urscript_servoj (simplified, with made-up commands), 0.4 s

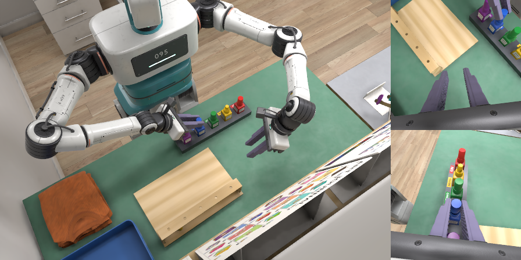R joints 110 38 -125 133 -91 15 -2, 305 40 119, -2 74 -67, 100 2 0, 20. L joints 94 28 -82 65 -67 96 -78, 527 113 196, -20 -36 -91, -87 49 0, 33. Torso joints 387. Base. Camera 836 -251 1178, -42 22 -88, 51 86 -3
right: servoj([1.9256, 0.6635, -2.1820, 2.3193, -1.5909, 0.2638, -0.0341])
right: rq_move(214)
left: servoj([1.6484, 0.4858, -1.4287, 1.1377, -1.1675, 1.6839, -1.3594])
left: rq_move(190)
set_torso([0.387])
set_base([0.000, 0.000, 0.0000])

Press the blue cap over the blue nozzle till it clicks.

right: servoj([1.8455, 0.6763, -2.1502, 2.3039, -1.6774, 0.2897, -0.0015])
right: rq_move(254)
left: servoj([1.6469, 0.4849, -1.4292, 1.1350, -1.1680, 1.6834, -1.3616])
